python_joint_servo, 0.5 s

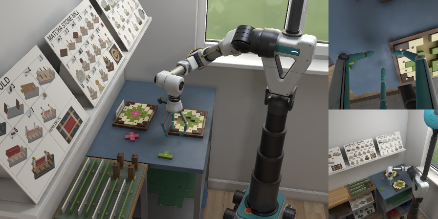R joints -35 45 35 118 -127 99 28, 245 -463 926, 0 -1 -100, -87 49 0, 67, tips 0 -40 200, 34 20 200, -35 20 199. Torso joints 522. Base. Camera 1788 285 2198, -74 -39 -55, -46 89 0
arm.servo_j([-0.616, 0.777, 0.618, 2.067, -2.210, 1.728, 0.485])
arm.gripper.move(0.067)
arm.move_thumb(0.000, -0.040, 0.200)
arm.move_index(0.034, 0.020, 0.200)
arm.move_middle(-0.035, 0.020, 0.199)
torso.move(0.522)
base.move(0.000, 0.000, 0.000)

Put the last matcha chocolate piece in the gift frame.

arm.servo_j([-0.108, 0.895, 0.157, 1.833, -2.227, 1.750, 0.596])
arm.move_index(0.035, 0.020, 0.200)
